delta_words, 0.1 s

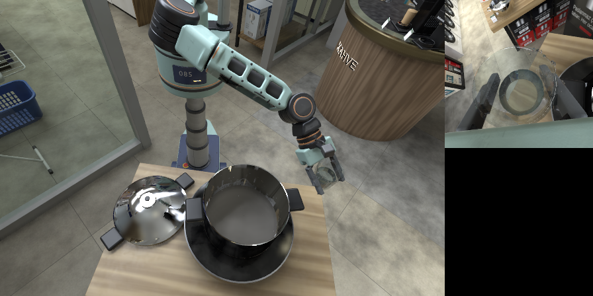R 325 550 299, 48 60 -64, -86 17 -49, 62. Camera 815, 4 80 60, 100 -5 0

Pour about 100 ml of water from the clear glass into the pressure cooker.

R right 29 down 31 away 8 tipnear 3 ccw 4 tipleft 3 close 10
